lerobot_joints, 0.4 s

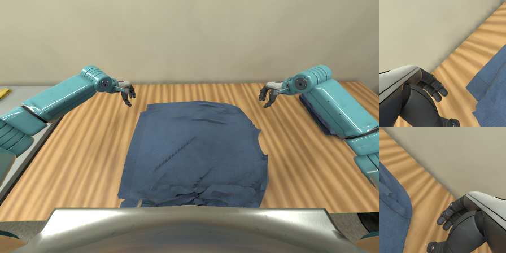R joints 46 49 -34 92 45 -70 24, 575 -358 152, 0 0 -100, 100 1 0, 34, tips 15 22 124, 21 71 125, 4 71 125. L joints 65 46 -65 81 48 -59 38, 616 304 126, 0 0 -100, -100 -1 0, 45, tips 15 -17 124, 21 -77 125, 4 -77 125. Torso joints 340. Base. Head 0 55. Camera 129 0 585, 57 0 -82, 0 -100 0
{"right_j1.pos": 46.4, "right_j2.pos": 49.4, "right_j3.pos": -33.9, "right_j4.pos": 91.7, "right_j5.pos": 45.5, "right_j6.pos": -69.6, "right_j7.pos": 23.7, "right_grip.pos": 35, "right_thumb_x.pos": 15.0, "right_thumb_y.pos": 22.2, "right_thumb_z.pos": 124.4, "right_index_x.pos": 20.9, "right_index_y.pos": 71.3, "right_index_z.pos": 125.0, "right_middle_x.pos": 4.1, "right_middle_y.pos": 71.3, "right_middle_z.pos": 125.5, "left_j1.pos": 65.5, "left_j2.pos": 46.0, "left_j3.pos": -64.6, "left_j4.pos": 81.5, "left_j5.pos": 48.1, "left_j6.pos": -58.5, "left_j7.pos": 37.6, "left_grip.pos": 47, "left_thumb_x.pos": 14.7, "left_thumb_y.pos": -16.5, "left_thumb_z.pos": 124.3, "left_index_x.pos": 21.1, "left_index_y.pos": -76.8, "left_index_z.pos": 125.2, "left_middle_x.pos": 4.0, "left_middle_y.pos": -77.0, "left_middle_z.pos": 125.1, "t1.pos": 340.0, "forward.pos": 0.0, "left.pos": 0.0, "turn_left.pos": 0.0, "pan.pos": 0.1, "tilt.pos": 55.1}

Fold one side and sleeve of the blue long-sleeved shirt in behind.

{"right_j1.pos": 51.8, "right_j2.pos": 37.7, "right_j3.pos": -38.5, "right_j4.pos": 80.1, "right_j5.pos": 38.6, "right_j6.pos": -67.3, "right_j7.pos": 23.3, "right_grip.pos": 35, "right_thumb_x.pos": 14.9, "right_thumb_y.pos": 22.4, "right_thumb_z.pos": 124.4, "right_index_x.pos": 20.9, "right_index_y.pos": 71.2, "right_index_z.pos": 125.0, "right_middle_x.pos": 4.0, "right_middle_y.pos": 71.2, "right_middle_z.pos": 125.5, "left_j1.pos": 65.6, "left_j2.pos": 38.1, "left_j3.pos": -65.6, "left_j4.pos": 72.1, "left_j5.pos": 45.1, "left_j6.pos": -56.1, "left_j7.pos": 37.6, "left_grip.pos": 47, "left_thumb_x.pos": 14.8, "left_thumb_y.pos": -16.5, "left_thumb_z.pos": 124.3, "left_index_x.pos": 21.1, "left_index_y.pos": -76.3, "left_index_z.pos": 125.1, "left_middle_x.pos": 4.1, "left_middle_y.pos": -77.0, "left_middle_z.pos": 125.0, "t1.pos": 340.0, "forward.pos": -0.1, "left.pos": -0.2, "turn_left.pos": 0.0, "pan.pos": -0.1, "tilt.pos": 55.0}
